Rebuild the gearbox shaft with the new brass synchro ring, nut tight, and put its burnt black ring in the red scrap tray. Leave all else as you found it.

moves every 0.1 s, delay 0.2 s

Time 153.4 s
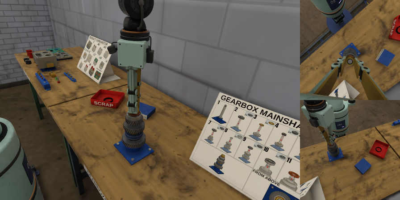C529 R489588394500600500513500599033e429404372

R500500500500501500490
R500500500500514500500
R500500500500530500500
R500500500500540500500
R500500500500542500500
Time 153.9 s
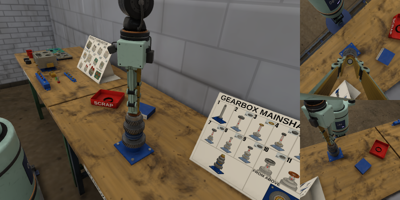C529 R489588394500600500521500598033e429404372

R500500500500542500500
R500500500500542500500
R500500500500542500500
R500500500500542500500
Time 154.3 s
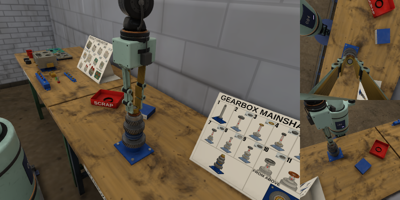C529 R489588394500600500572500569033e429404372

R500500500500541500500
R500500500500542500500
R500500500500542500500
R500500500500542500500
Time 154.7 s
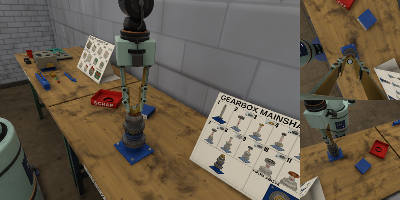C529 R489588394500600500599500514033e429404372

R500500500500542500500
R500500500500542500500
R500500500500542500500
R500500500500541500500
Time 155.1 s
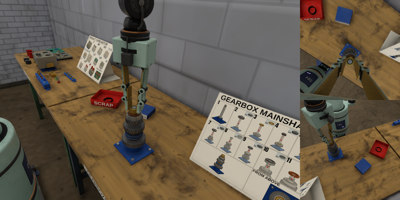C529 R489588394500600500589500454033e429404372

R500500500500541500500
R500500500500542500500
R500500500500542500500
R500500500500542500500
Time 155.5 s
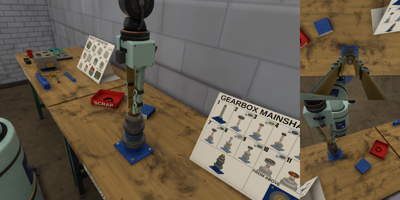C529 R489588394500600500546500411033e429404372

R500500500500542500500
R500500500500542500500
R500500500500542500500
R500500500500542500500
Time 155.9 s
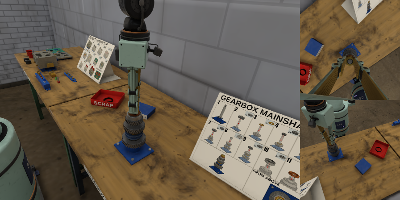C529 R489588394500600500485500401033e429404372

R500500500500542500500
R500500500500541500500
R500500500500541500500
R500500500500542500500
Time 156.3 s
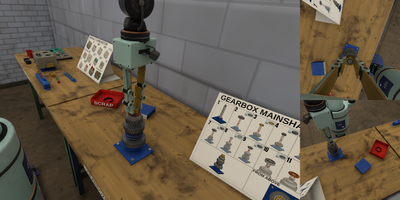C529 R489588394500600500430500428033e429404372

R500500500500542500500
R500500500500542500500
R500500500500542500500
R500500500500542500500
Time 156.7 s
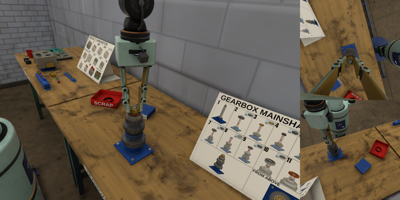C529 R489588394500600500402500481033e429404372

R500500500500542500500
R500500500500539500500
R500500500500524500500
R500500500500509500500
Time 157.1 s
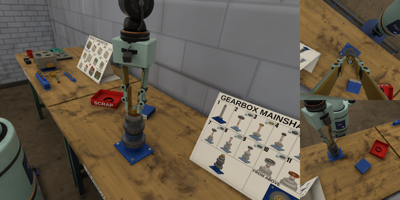C529 R489588394500600500409500542033e429404372

hold
hold
R500500500500500500516
hold
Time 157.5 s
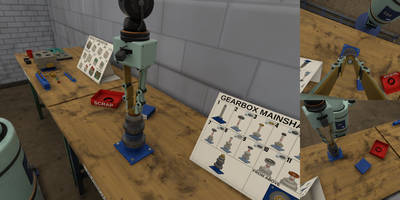C529 R489588394500600500421500561033e429404372

hold
hold
hold
hold
R500500500500497500500
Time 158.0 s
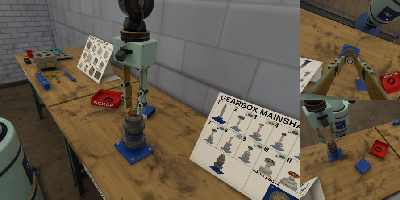C529 R489588394500600500421500561049e429404372

R500500500500482500500
R500500500500467500500
R500500500500459500500
R500500500500458500500
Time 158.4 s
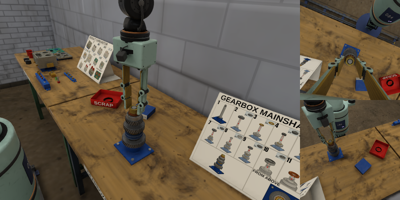C529 R489588394500600500415500553049e429404372

R500500500500458500500
R500500500500458500500
R500500500500458500500
R500500500500459500500
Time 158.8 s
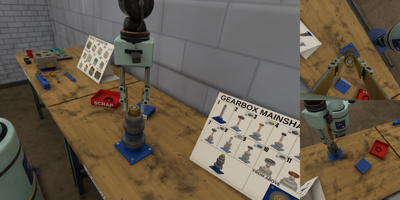C529 R489588394500600500400500494049e429404372

R500500500500459500500
R500500500500458500500
R500500500500458500500
R500500500500458500500
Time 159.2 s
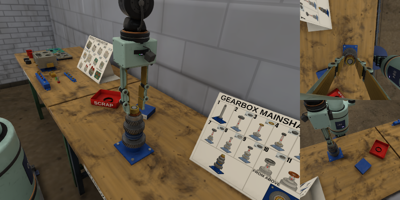C529 R489588394500600500422500438049e429404372

R500500500500458500500
R500500500500459500500
R500500500500459500500
R500500500500458500500
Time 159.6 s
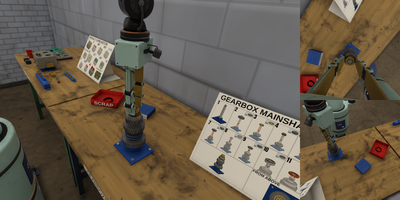C529 R489588394500600500473500404049e429404372

R500500500500458500500
R500500500500458500500
R500500500500458500500
R500500500500459499500
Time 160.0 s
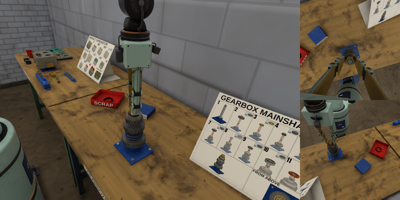C529 R489588394500600500534500406049e429404372

R500500500500459499500
R500500500500458500500
R500500500500458500500
R500500500500458500500
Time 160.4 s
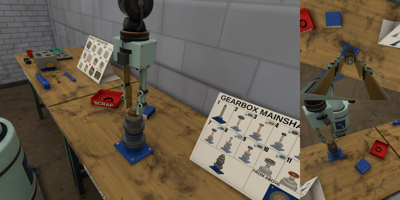C529 R489588394501600500582500443049e429404372

R500500499500459500500
R501500500499459500500
R500500500499458500500
R499500500500458500500
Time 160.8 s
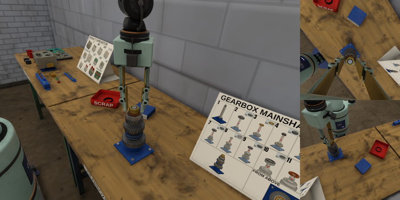C529 R489588394500600500600500501049e429404372

R500500500500458500500
R500500500500459500500
R500500500500459500500
R500500499500458500500
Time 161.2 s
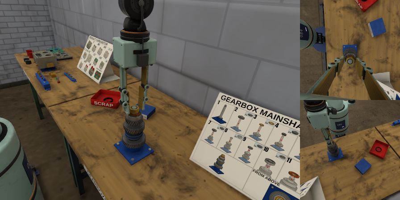C529 R489588394500600500580500559049e429404372

R500500500500458500500
R500500501500463500500
R500500500500479500500
hold
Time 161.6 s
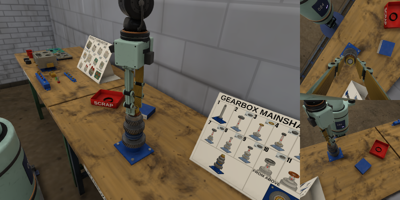C529 R489588394500600500531500595049e429404372

hold
hold
R500500500500500500460
R500500500500500500460
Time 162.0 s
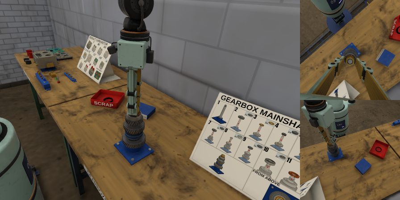C529 R489588394500600500513500599049e429404372

R500500500500500500460
hold
R500500500500500500462
hold
R500500500500505500500
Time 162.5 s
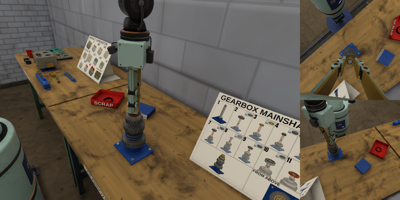C529 R489588394500600500513500599033e429404372

R500500500500521500500
R500500500500536500500
R500500500500542500500
R500500500500542500500
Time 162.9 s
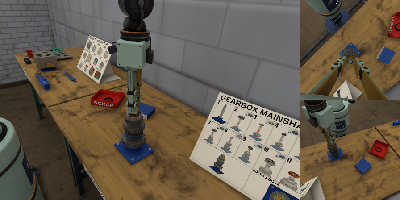C529 R489588394500600500525500597033e429404372

R500500500500542500500
R500500500500542500500
R500500500500542500500
R500500500500542500500
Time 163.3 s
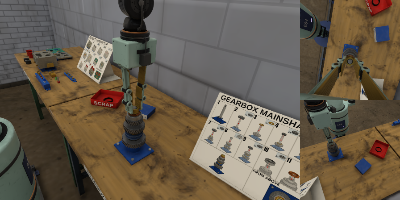C529 R489588394500600500577500564033e429404372

R500500500500542500500
R500500500500542500500
R500500500500542500500
R500500500500542500500
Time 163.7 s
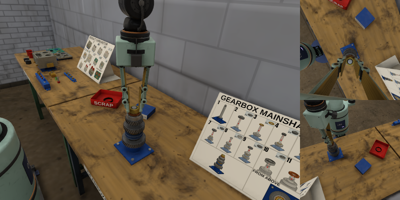C529 R489588394500600500600500507033e429404372

R500500500500542500500
R500500500500542500500
R500500500500542500500
R500500500500542500500
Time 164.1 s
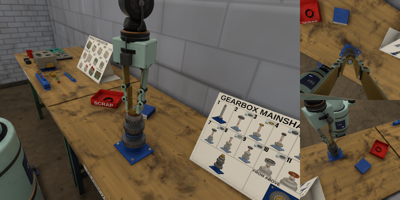C529 R489588394500600500585500448033e429404372

R500500500500542500500
R500500500500542500500
R500500500500542500500
R500500500500542500500
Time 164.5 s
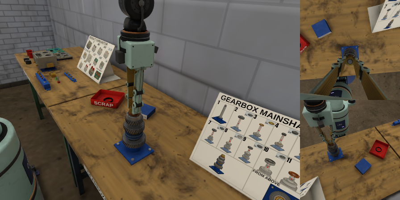C529 R489588394500600500539500408033e429404372

R500500500500542500500
R500500500500542500500
R500500500500542500500
R500500500500543500500
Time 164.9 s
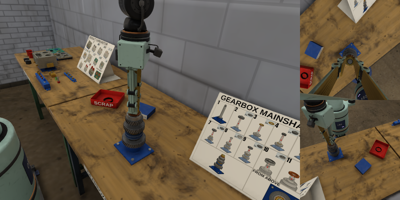C529 R489588394500600500478500403033e429404372

R500500500500543500500
R500500500500542500500
R500500500500542500500
R500500500500542500500
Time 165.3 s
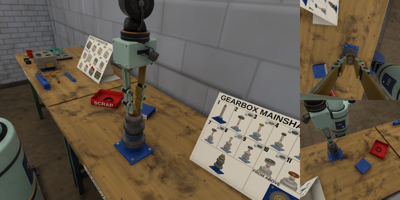C529 R489588394500600500424500434033e429404372

R500500500500542500500
R500500500500538500500
R500500500500529500500
R500500500500520500500
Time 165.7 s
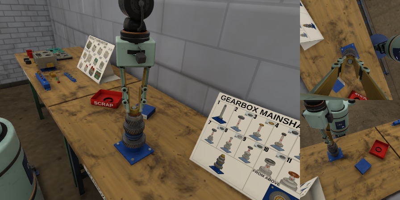C529 R489588394500600500400500491033e429404372

R500500500500516500500
R500500500500516500500
R500500500500516500500
R500500500500516500500
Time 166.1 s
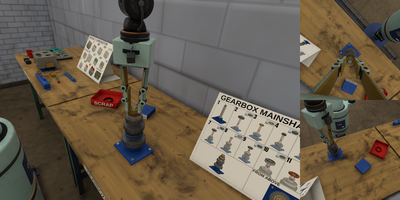C529 R489588394500600500403500524033e429404372

R500500500500516500500
R500500500500516500500
R500500500500511500500
hold
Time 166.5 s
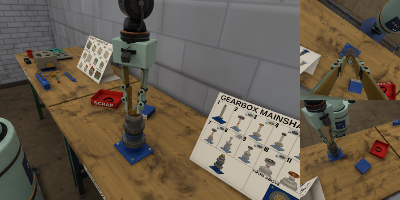C529 R489588394500600500410500543035e429404372

hold
R500500500500503500534
hold
hold
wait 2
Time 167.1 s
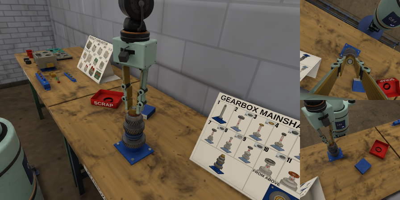C529 R489588394500600500413500550035e429404372

hold
hold
hold
R500497500
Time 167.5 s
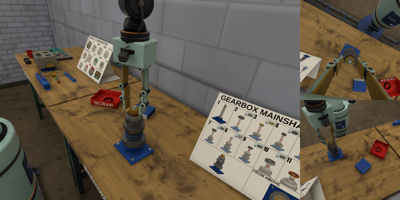C529 R489588394500600500414500551064e429404372

R500488500
R499477499
R497463498
R493455497
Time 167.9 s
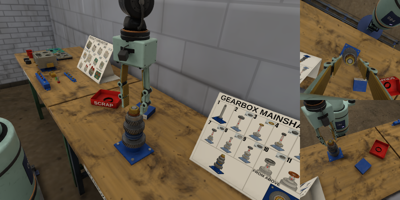C529 R489586394500600500414500552070e427403371

R482456493
R474465489
R475476489
R482485492
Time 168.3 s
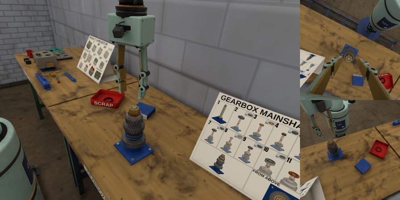C529 R485569393501600500414501552070e410397365

R491494497
hold
R500500500
hold
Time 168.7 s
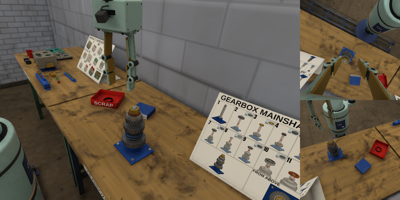C529 R477562390501600501414501552070e398394360

hold
hold
hold
hold
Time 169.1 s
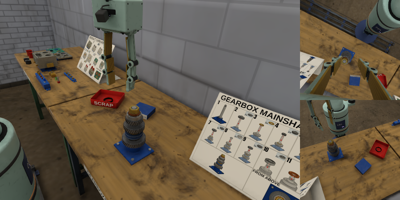C529 R477562390500600500414500552070e398394360

hold
hold
hold
hold
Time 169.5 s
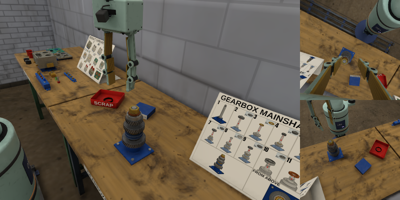C529 R477562390500600500414500552070e398394361

hold
hold
hold
hold
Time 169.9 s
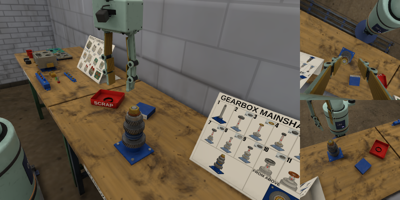C529 R477562390500600500414500552070e398394361

done
